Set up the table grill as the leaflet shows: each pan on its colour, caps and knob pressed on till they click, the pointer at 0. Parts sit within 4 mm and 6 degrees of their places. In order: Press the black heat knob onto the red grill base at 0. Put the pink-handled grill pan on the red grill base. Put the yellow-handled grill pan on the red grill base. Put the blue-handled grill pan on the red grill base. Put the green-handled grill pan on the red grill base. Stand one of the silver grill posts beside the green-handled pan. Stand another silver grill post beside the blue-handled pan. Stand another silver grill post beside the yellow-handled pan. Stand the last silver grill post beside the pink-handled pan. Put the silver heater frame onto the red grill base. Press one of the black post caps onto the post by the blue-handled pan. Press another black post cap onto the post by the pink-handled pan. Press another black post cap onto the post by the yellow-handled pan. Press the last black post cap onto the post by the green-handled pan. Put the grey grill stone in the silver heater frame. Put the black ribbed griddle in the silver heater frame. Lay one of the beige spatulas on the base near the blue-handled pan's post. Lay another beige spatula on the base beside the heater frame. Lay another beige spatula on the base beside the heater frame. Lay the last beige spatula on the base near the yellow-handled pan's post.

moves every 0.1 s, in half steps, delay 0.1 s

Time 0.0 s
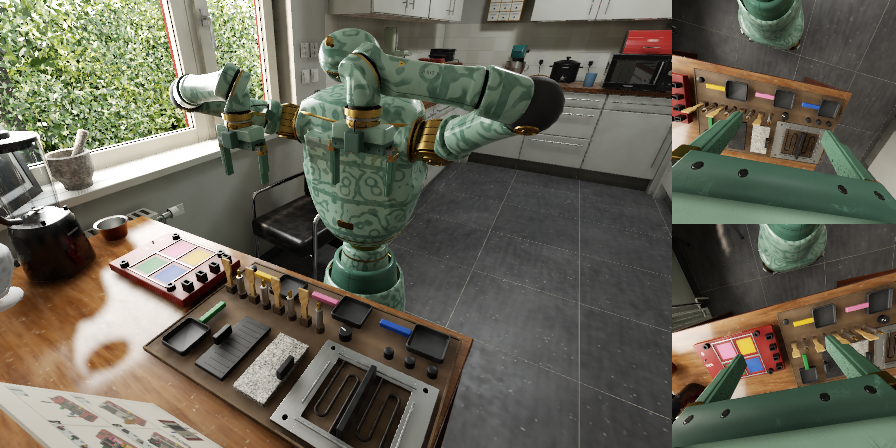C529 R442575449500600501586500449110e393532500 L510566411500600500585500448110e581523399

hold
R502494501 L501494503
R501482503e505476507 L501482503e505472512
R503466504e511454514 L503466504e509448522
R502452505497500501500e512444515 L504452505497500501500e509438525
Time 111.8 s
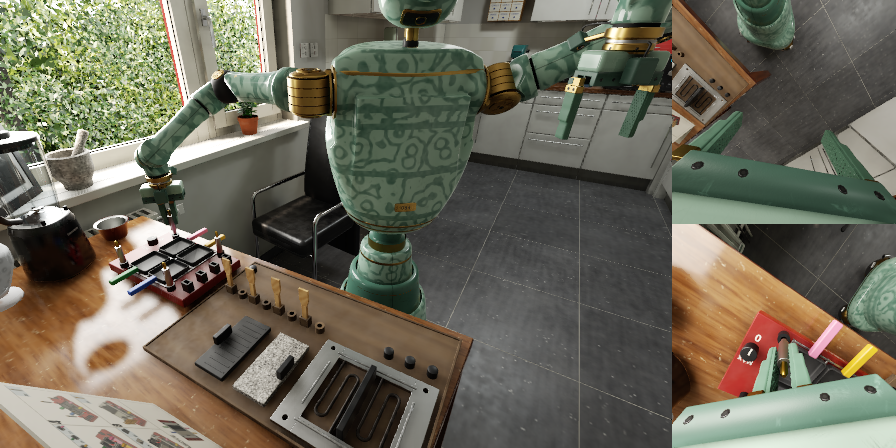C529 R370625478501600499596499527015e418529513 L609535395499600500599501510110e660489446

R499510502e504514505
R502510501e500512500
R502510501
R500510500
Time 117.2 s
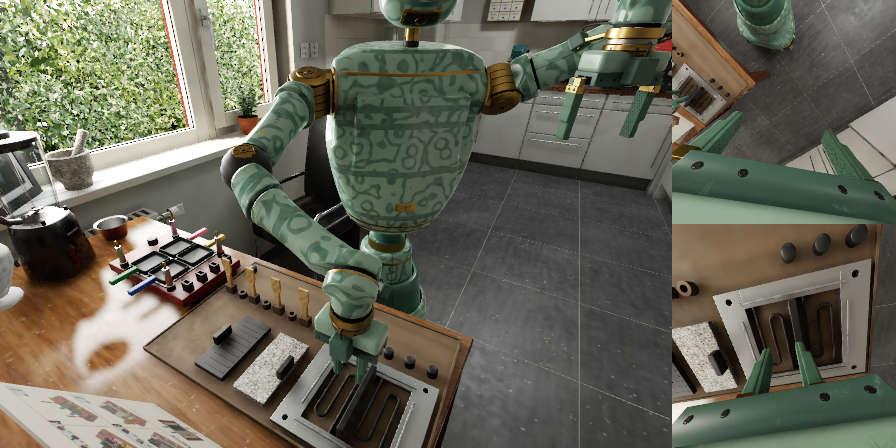C529 R506629347500600501588501453032e457550397 L609536395500600500599500510110e660489446

R510504485
hold
hold
hold
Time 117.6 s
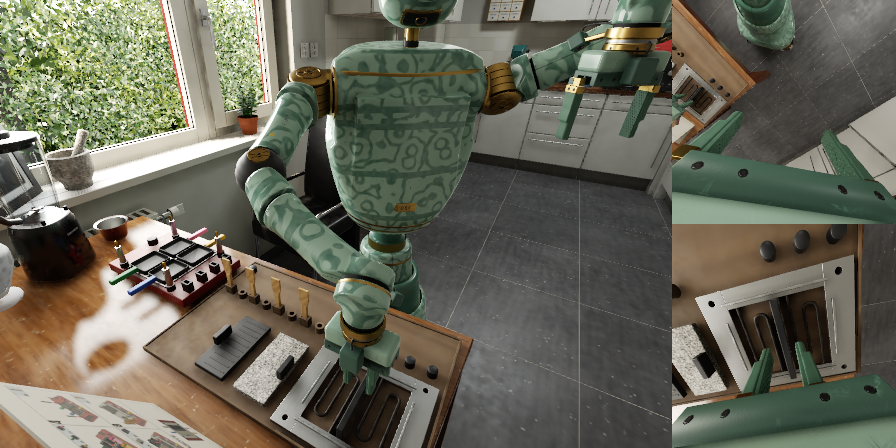C529 R508629344500600501587500451032e464552395 L609535395499600500599501510110e660489446

hold
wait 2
R500510500
R498524499
R499540497
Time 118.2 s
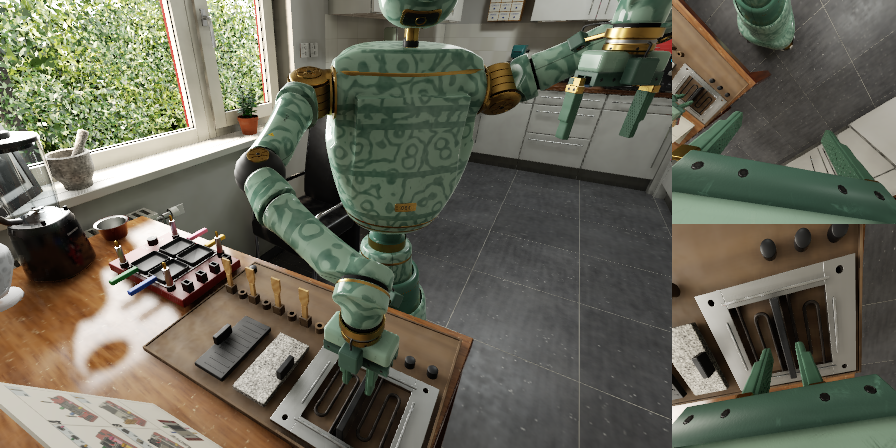C529 R508630344500600501587500451032e464552396 L609535395499600500599501510110e660489446

R499548497
R500542500
R500530500
R500514500497498501500
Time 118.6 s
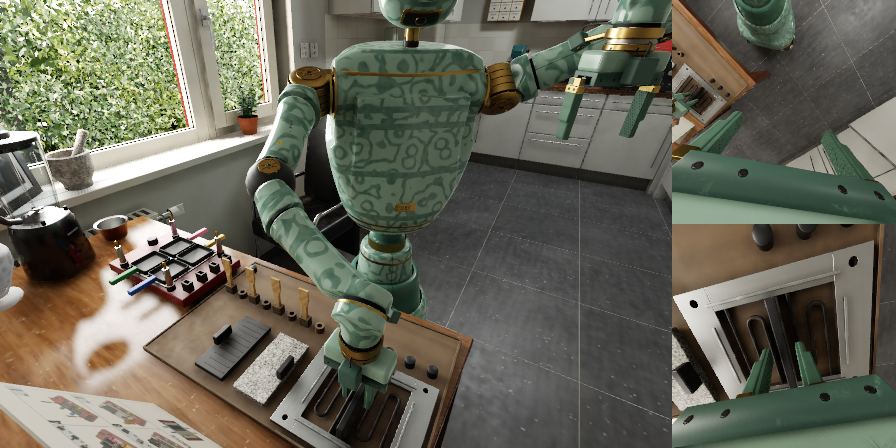C529 R508639343500600501587501451032e468557397 L609536395499600500599501510110e660489446

hold
hold
hold
R500498500500500500468
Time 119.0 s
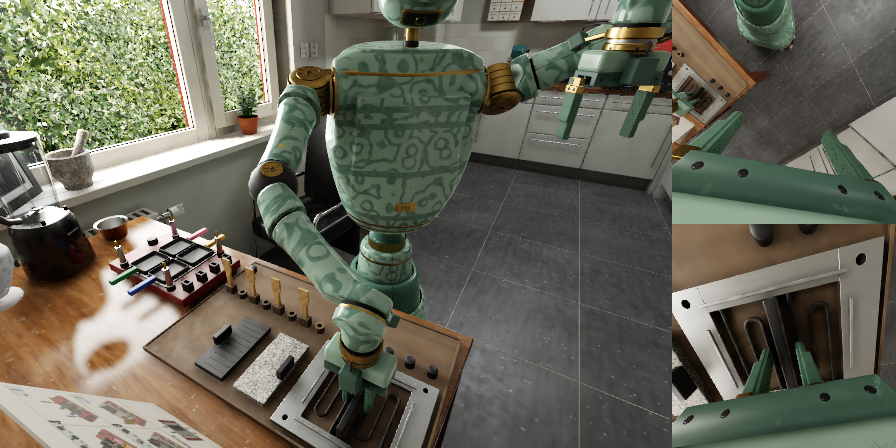C529 R508641343500600500588500452032e469558397 L609535395499600500599501510110e660489446

hold
hold
hold
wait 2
R499484502
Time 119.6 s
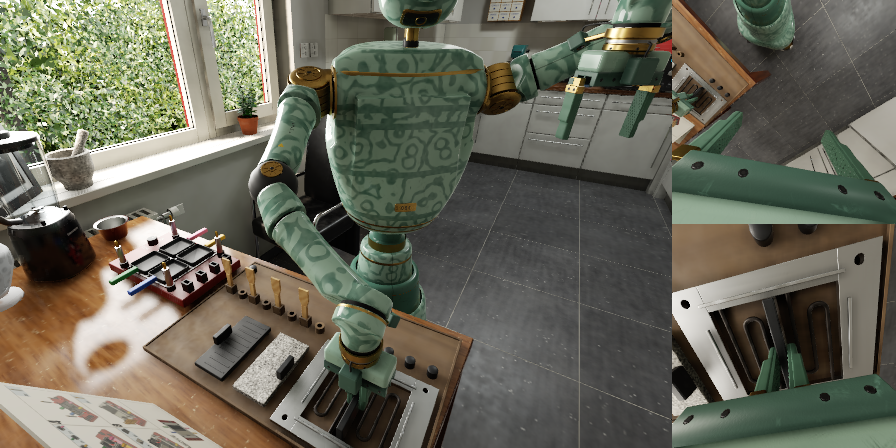C529 R508641343500600500587500452011e469558397 L609536395499600500599501510110e660489446

R496464503
R488432510e458458494
R479404518
R467388528
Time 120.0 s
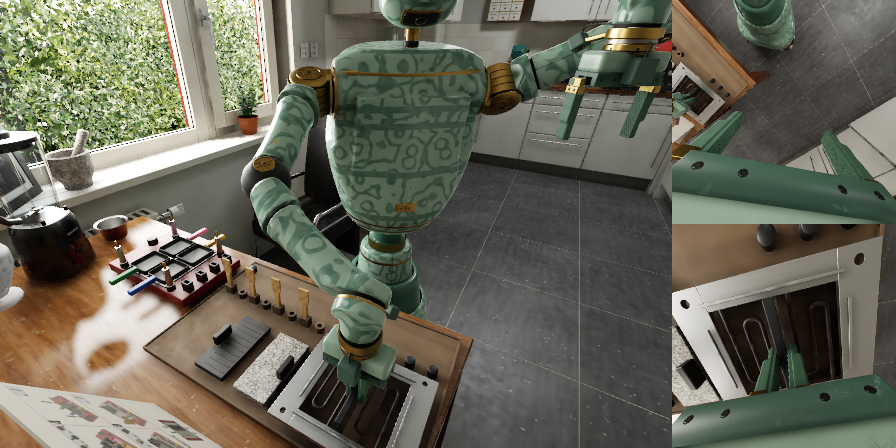C529 R507635344499600500587500452012e464554396 L609536395499600500599501510110e660489446

R462386534
R460402533
R459424535
R450454544
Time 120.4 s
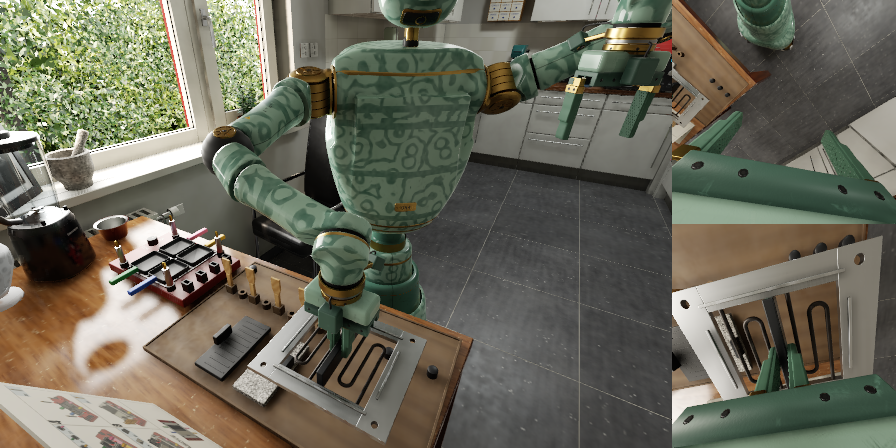C529 R499613350500600500587500452012e448542399 L609536395499600500599501510110e660489446

R436474555
R415488569
R403494578
R398498584
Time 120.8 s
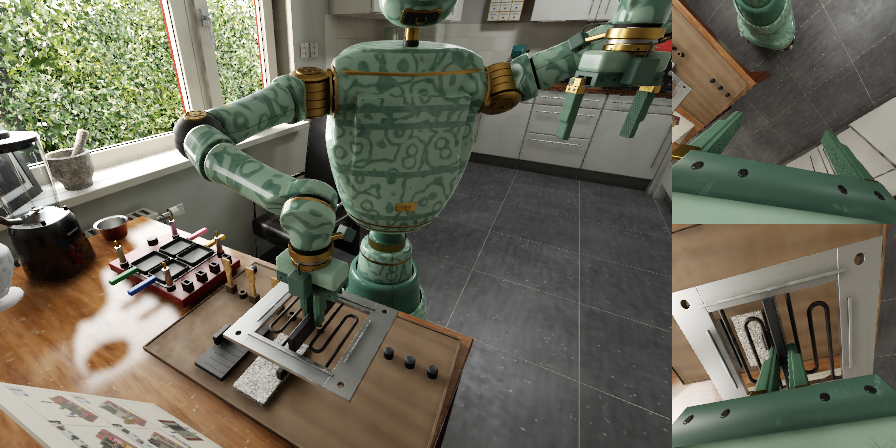C529 R486607361500600500588500452012e432537408 L609536395499600500599501510110e660489446

R399498587
R399498587
R398496584
R397498586
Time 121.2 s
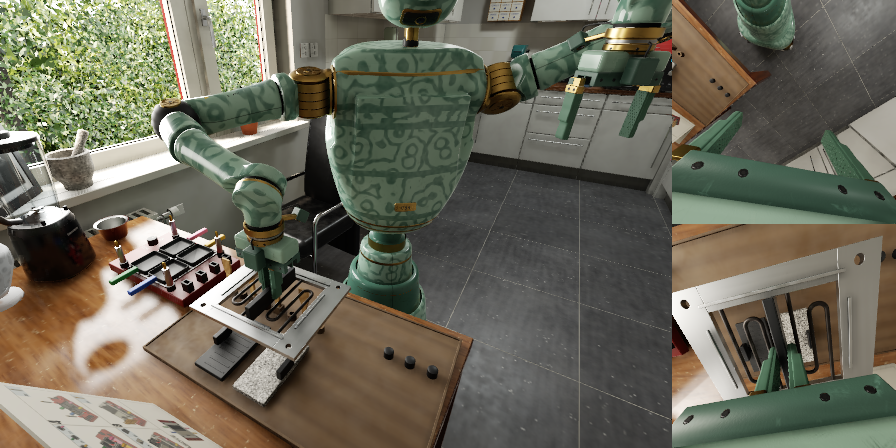C529 R464607379500600500588500452012e414535428 L609536395499600500599501510110e660489446

R397498586
R398498584
R397496586
R397496586e489470621
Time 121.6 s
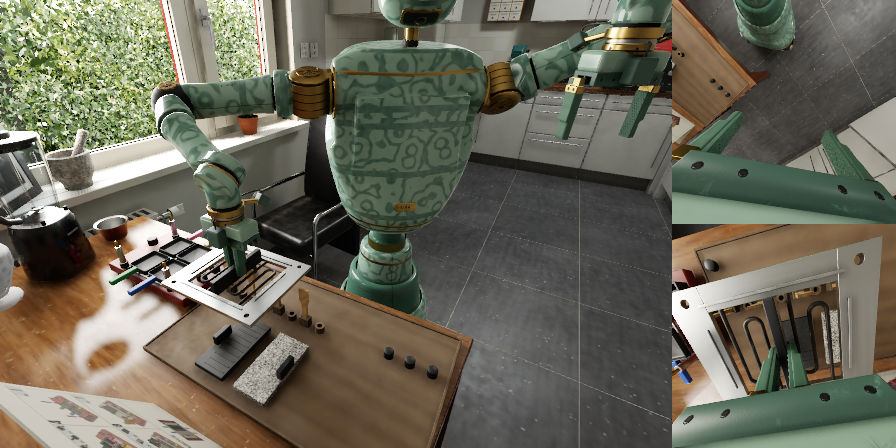C529 R443608397500600500588500452012e405529454 L608536395499600500599501510110e660489446

R399498587
R399498585500502500500
R400498584
R398498584e520484587
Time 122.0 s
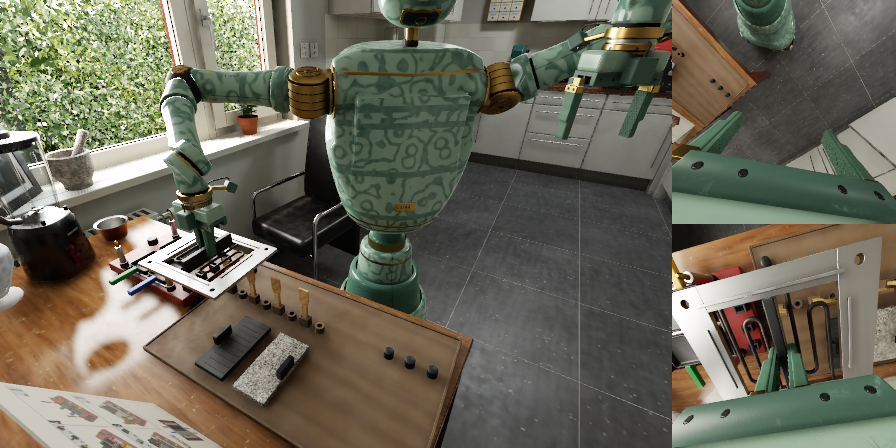C529 R421608414500600499588499452012e404523478 L608535395499600500599501510110e660489446

R398498584e523492577
R399496585502502501500e524494571
R400496584e523498559
R409500577
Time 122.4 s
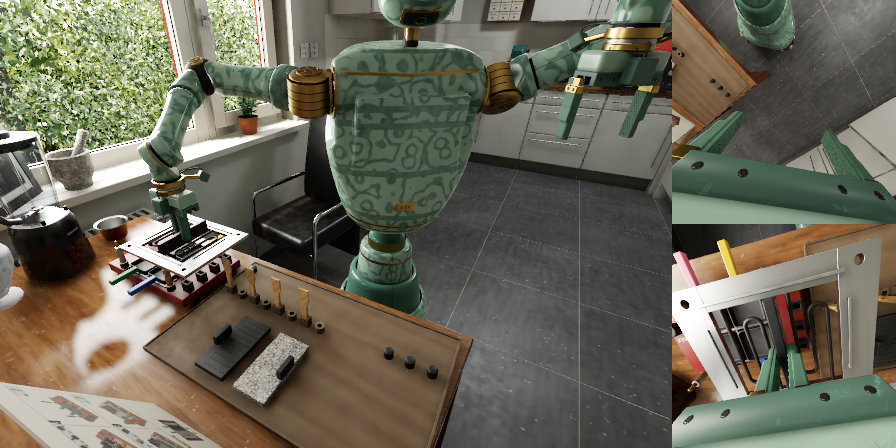C529 R400608432501600500588499452012e409520496 L608535395499600500599501510110e660489446

R420504567
R445508546
R466510527
R486506513
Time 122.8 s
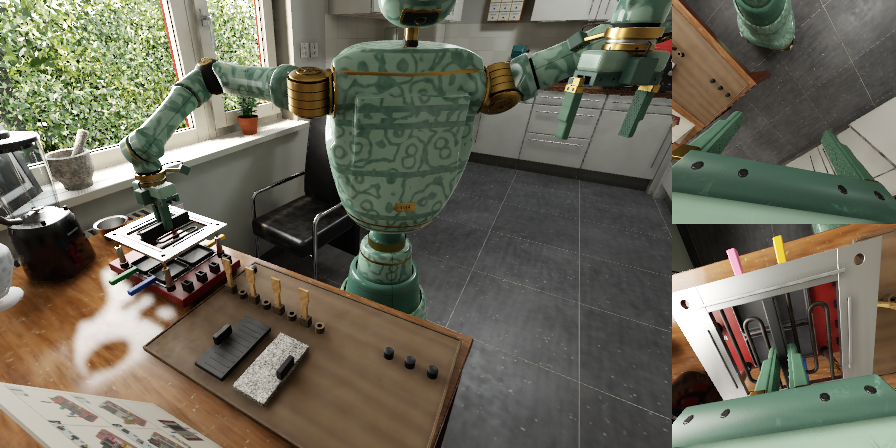C529 R383610446501600500587499451012e412521503 L608535395499600500599501510110e660489446

hold
hold
hold
R500496500
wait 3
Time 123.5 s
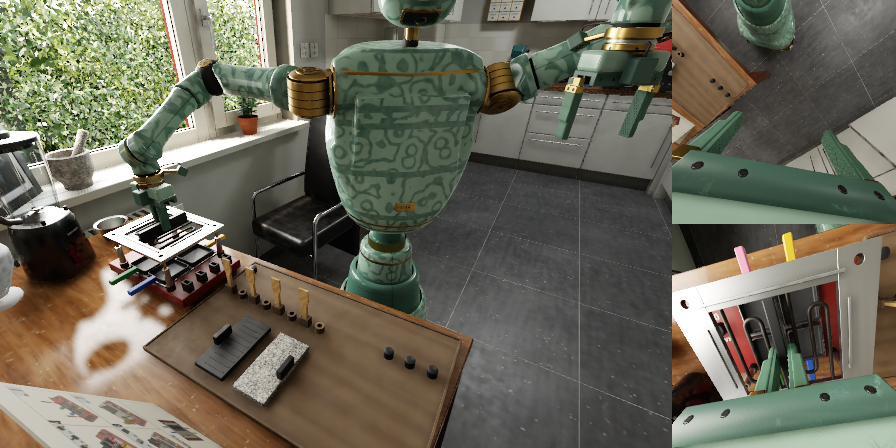C529 R381611447500600500587500451012e412522503 L608535395500600500599501510110e660489446

hold
hold
R502494501
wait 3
R500498500
R502502501
R502506501e501512503
R502508501e501512503
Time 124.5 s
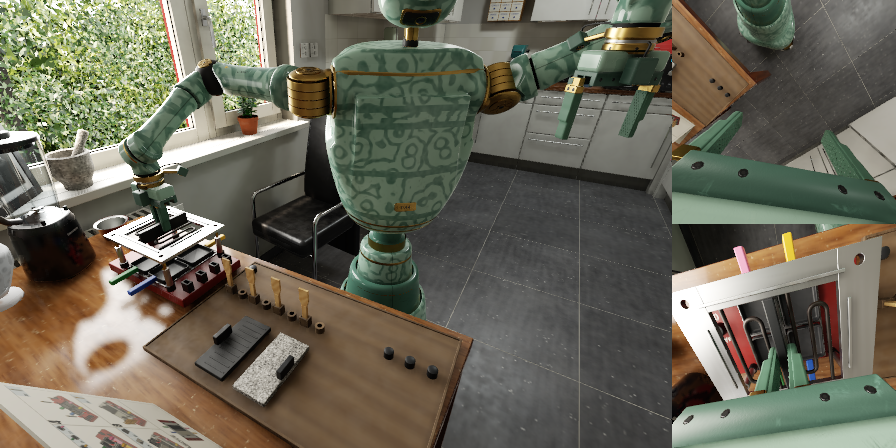C529 R381612447500600500587500451012e412522503 L608535395499600500599501510110e660489446

R500508500e500504500
R500506500
R502506501
R502508501
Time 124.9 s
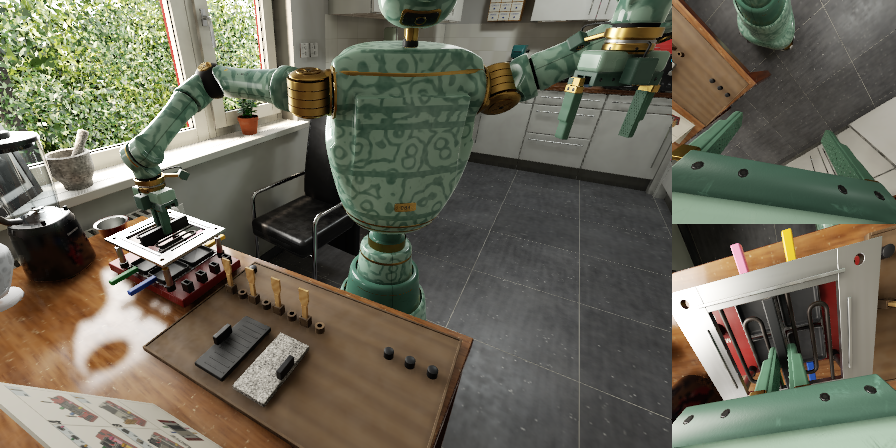C529 R381614447500600500587500451012e412524502 L608535395499600500599501510110e660489446

R500508500
R500506500
R502506501
R502506501
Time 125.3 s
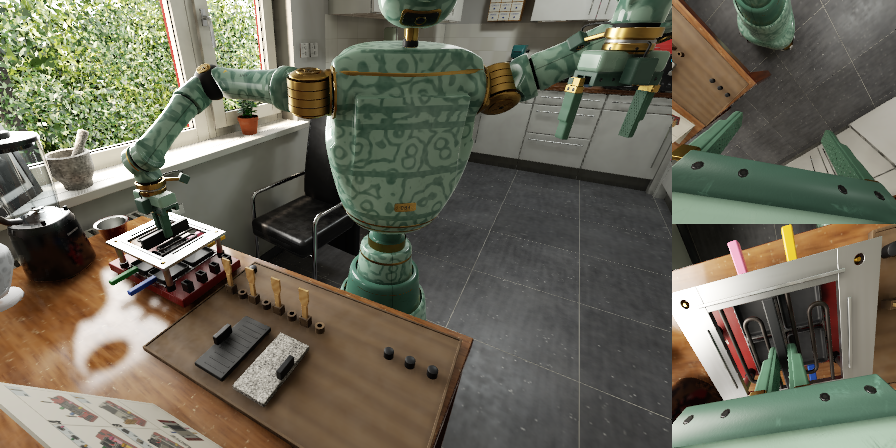C529 R381617447500600500587500451012e411524502 L608535395499600500599501510110e660489446

R502506501
R499508502
R499508502
R502496501
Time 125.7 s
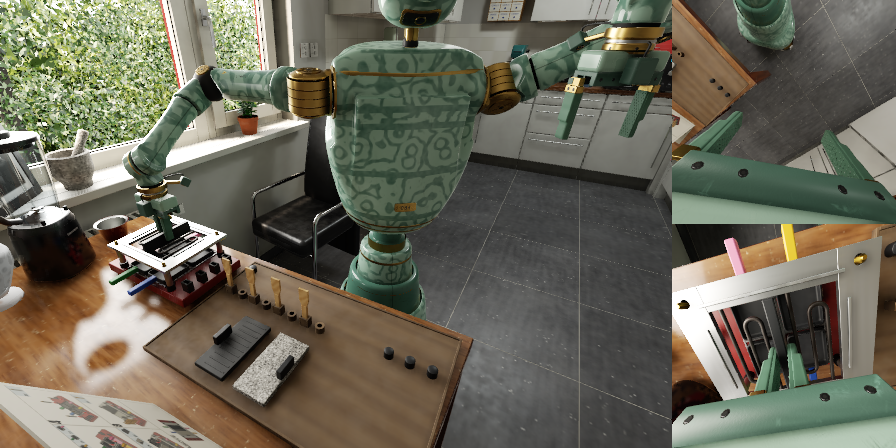C529 R381619447500600500587500451012e411525501 L609535395499600500599501510110e660489446

R500496500500500500500
hold
hold
hold
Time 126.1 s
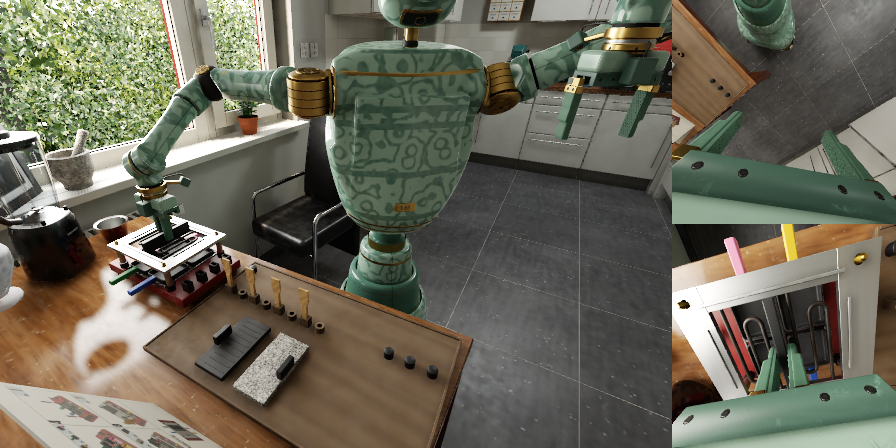C529 R381619447500600500587500451012e411525501 L608535395500600500599501510110e660489446

hold
R502498501500500500513
hold
hold
R499500502
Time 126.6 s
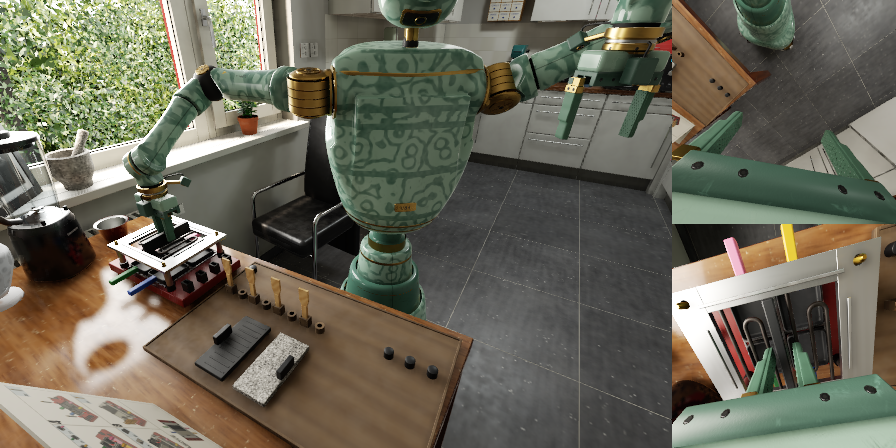C529 R381619447500600500587500451024e411525501 L609535395499600500599501510110e660489446

hold
hold
hold
R502482501
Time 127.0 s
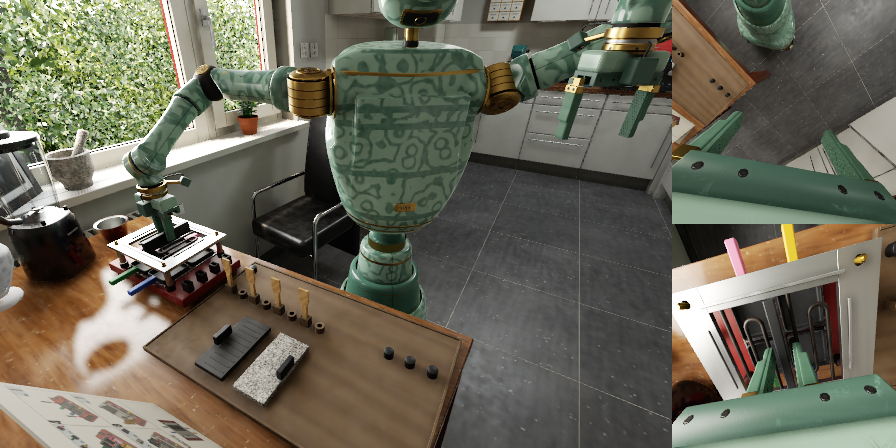C529 R381619447500600500587500451025e411525501 L609535395499600500599501510110e660489446

R503466499
R508454497500498500500
R518450491500496500511
R540462480500494500500e505484507
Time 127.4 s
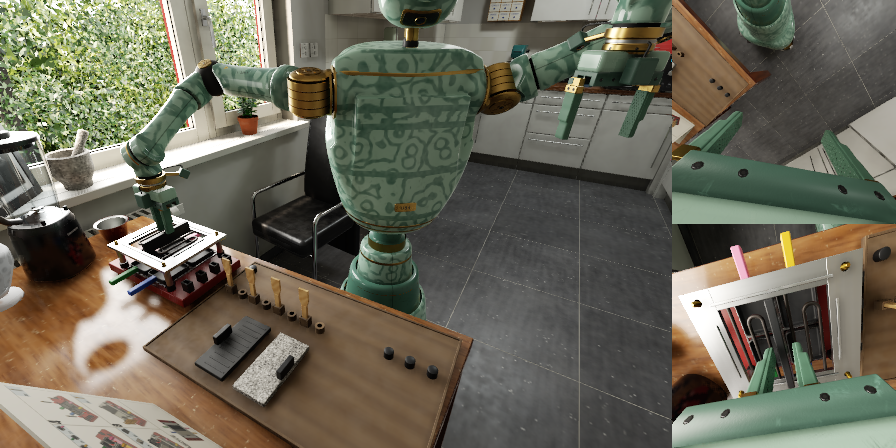C529 R382611447500600500588500452025e412522502 L609535395499600500599501510110e660489446

R561482469500492500500e502492501
R585496454500488500500e493494483
R604504443500484500500e485496468
R614506437500484500500e479500453
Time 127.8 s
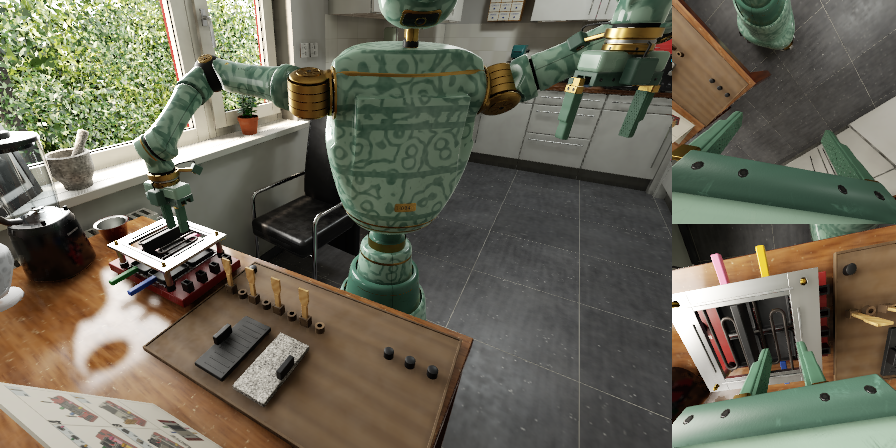C529 R397608439499600500591501458036e412519502 L609535395500600500599500510110e660489446

R615506438499484497500e477506445
R617506439499482497500e475512431
R618506437500482500500e473520416
R615508438500484500500e477526400
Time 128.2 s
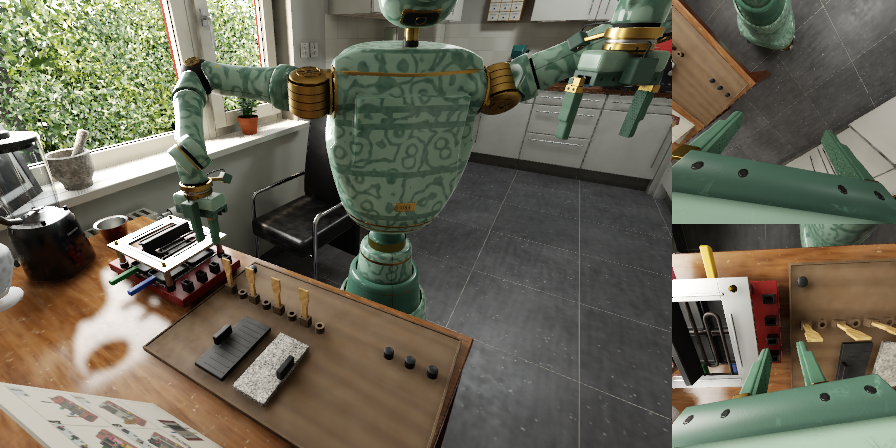C529 R422609426500600500595500470036e407520490 L609535395500600500599501510110e660489446

R616506436499484497500e484528388
R617506439499482497500e492534381
R618506437498482499500
R616506436500484500500
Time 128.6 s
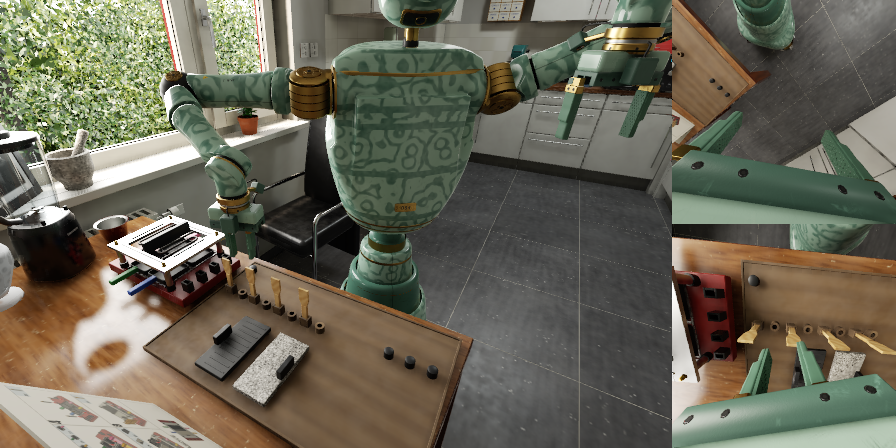C529 R446611413500600500598500483036e403526467 L609536395500600500599500510110e660489446

R615506438501484498500
R615506438498484499500
R617506439498482499500e558530370
R617506439498482499500e572520375
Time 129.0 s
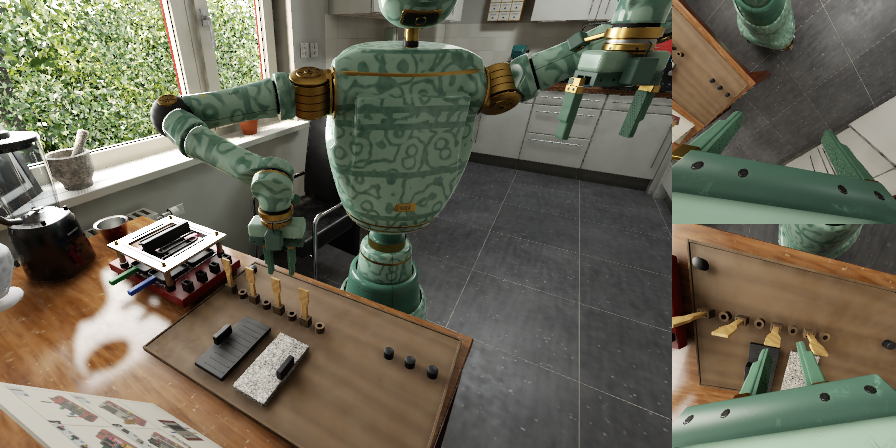C529 R471613399500600500600500494036e410535438 L609535395500600500599500510110e660489446

R615506438498482499500e584520386
R614516440501484498500
R612526441501484498500
R609538442498484499500
